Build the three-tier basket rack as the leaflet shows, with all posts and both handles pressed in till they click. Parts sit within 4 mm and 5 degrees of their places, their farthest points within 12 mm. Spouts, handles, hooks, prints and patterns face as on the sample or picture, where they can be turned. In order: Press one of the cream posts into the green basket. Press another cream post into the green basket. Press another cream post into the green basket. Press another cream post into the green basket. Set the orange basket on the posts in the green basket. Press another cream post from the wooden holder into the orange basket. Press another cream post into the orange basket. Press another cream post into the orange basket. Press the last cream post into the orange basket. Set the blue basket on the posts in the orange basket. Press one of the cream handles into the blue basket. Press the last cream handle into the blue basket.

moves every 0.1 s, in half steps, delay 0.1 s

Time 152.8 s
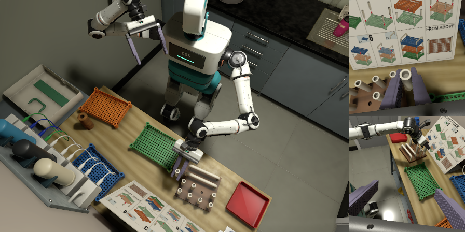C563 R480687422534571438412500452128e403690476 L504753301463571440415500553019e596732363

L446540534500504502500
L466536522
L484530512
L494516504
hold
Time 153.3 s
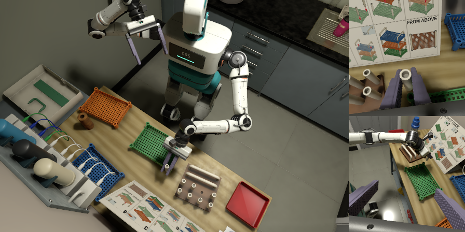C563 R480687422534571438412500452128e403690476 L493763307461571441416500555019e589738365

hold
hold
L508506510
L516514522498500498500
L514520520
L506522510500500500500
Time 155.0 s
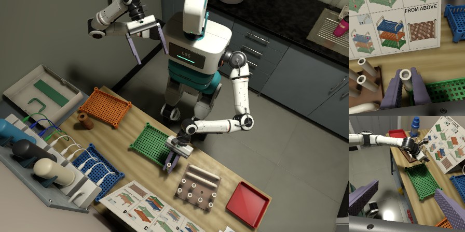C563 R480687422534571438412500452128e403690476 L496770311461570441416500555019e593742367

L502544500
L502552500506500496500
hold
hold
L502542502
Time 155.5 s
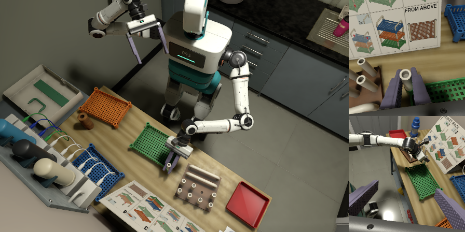C563 R480687422534570438412499452128e403690476 L496770311461570441416500555019e593742367

L502534502504500496500
L502542502
L502552502506500496500
L502560500
L502566500508500494500
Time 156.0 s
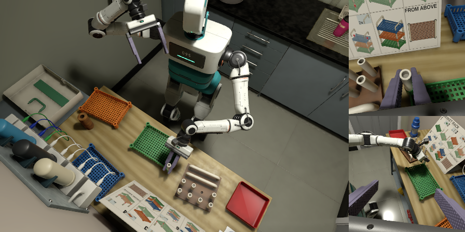C563 R480687423534570438412499452128e403690476 L496770311461570441416500555019e593742367

L502568502
hold
hold
L502536502504500496500
L502508500502500498521e502494496
L500502498e500490494
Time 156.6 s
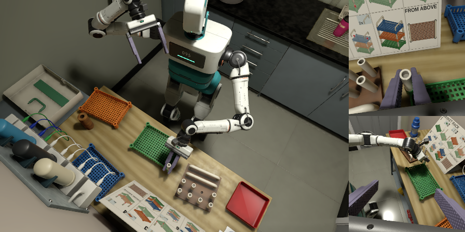C563 R480687422534570438412499452128e403690476 L496770311461570440416500555019e593742367

L500500500
L500500500500500498500
hold
L500500500
L500498502
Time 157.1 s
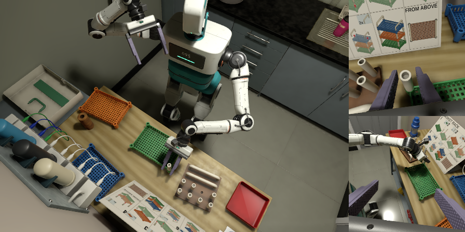C563 R480687422534571438412500452128e403690476 L496770310461571441416500555040e593741367

L502484504
L504466508
L508446510
L512434510
L524436498
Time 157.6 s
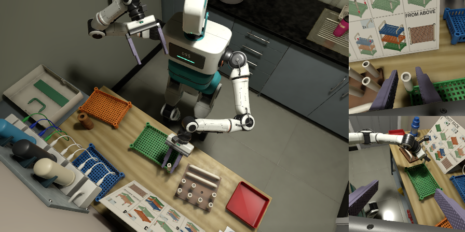C563 R480687421534571438412500452128e403690476 L497763312461571441416500555040e593739365

L538446480500504500500
L554468460500510500500
L568494448500514500500
L576518448500512500500
L578532452500508500500
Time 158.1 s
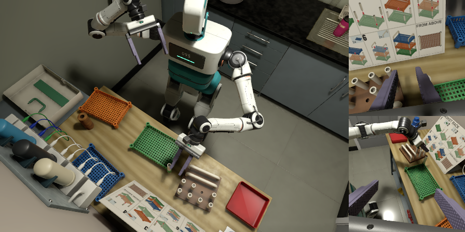C563 R480687422534571438412500452128e403690476 L509751305458571443420501560040e604732365

L574536456500506500500
L564536460500504500500
L546528470500504500500
L530520480
L516512490
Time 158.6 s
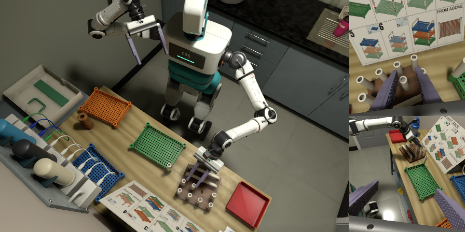C563 R480687421534571438412500452128e403690476 L527760294454571446424500565040e619731370

hold
hold
hold
L496516496
L492532492
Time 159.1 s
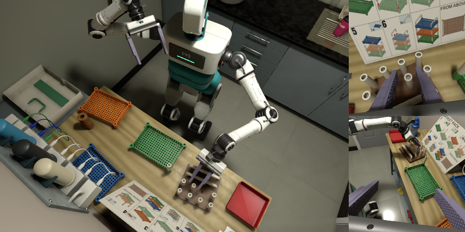C563 R480687422534571438412500452128e403690476 L529762292454571446424501565040e620731371

L490548490
L488556488
L490554488
L490546490
L494532492
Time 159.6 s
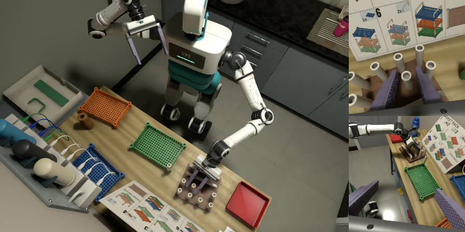C563 R480687421534571438412500452128e403690476 L526775289454571446424500565040e617736371

L496518496
L498508498
L500504500
hold
L500500500500500500460
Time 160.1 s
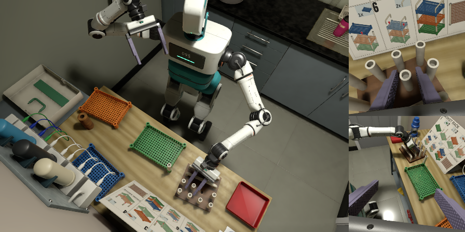C563 R480687422534571438412500452128e403690476 L526779288454571446424501565040e615738372

hold
hold
hold
hold
hold
L500496500
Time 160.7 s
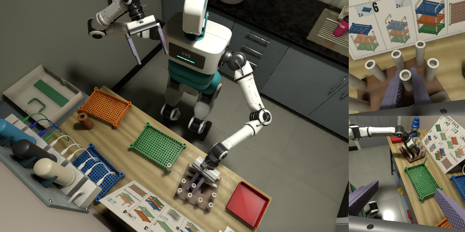C563 R480687421534571438412500452128e403690476 L526779288454571446424501565019e615738372

L500482500
L500466502
L498454510500502500500
L492446520500506500500
L482438538502514500500
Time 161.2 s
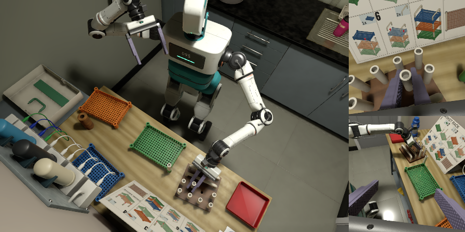C563 R480687421534571438412500452128e403690476 L525771290454571447425501566019e616736371

L470436556502522500500
L458452574500522500500
L448470582500518500500
L442484586502512500500
L438490586502510500500
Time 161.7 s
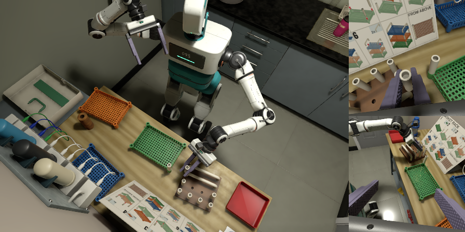C563 R480687422534571438412500452128e403690476 L515758308446571455437501578019e617732370

L438492584500508500500
L440490584500508502500
L440492584500508502500
L438492584500508500500
L438494584500510500500
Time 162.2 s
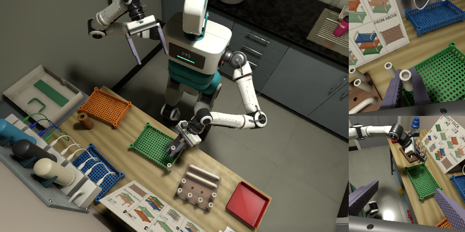C563 R480687422534571438412500452128e403690476 L497756332442571459443500582019e607736367

L438494584502510500500e440508490
L436496584502510500500e434506490
L436498584500510500500
L434502582500512500500
L432506580500516500500
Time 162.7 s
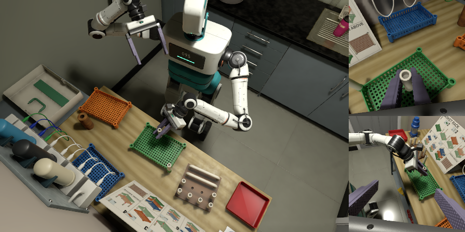C563 R480687421534571438412500452128e403690476 L480754355439571465451500587019e590739365

L430514578500518500500
L428520574500520502500
L434522564500518502500
L448524552502512500500
L466522532500506500500
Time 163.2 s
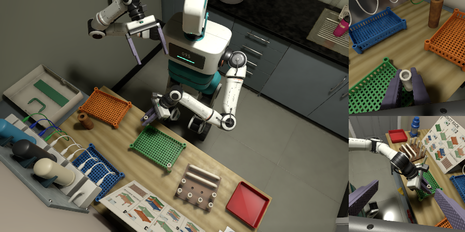C563 R480687422534571438412500452128e403690476 L461759375434571475465500594019e571742368

L482522516
L494512506
L500504502
hold
hold
L514506504
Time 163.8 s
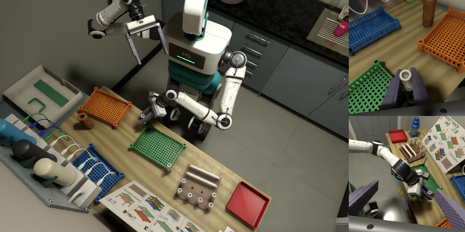C563 R480687422534571438412500452128e403690476 L457763378433571476467500594019e567744370

L524514506
L520518506
L510520504
L504522500
L502522500
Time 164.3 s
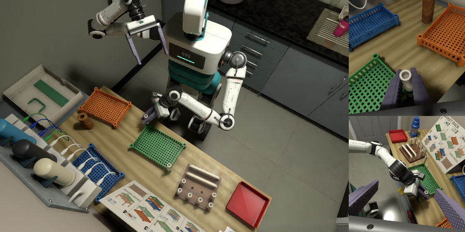C563 R480687422534571438412500452128e403690476 L461767379433571476467500594019e571747370

L500518500
L500514500
L500508500502500500500
hold
hold
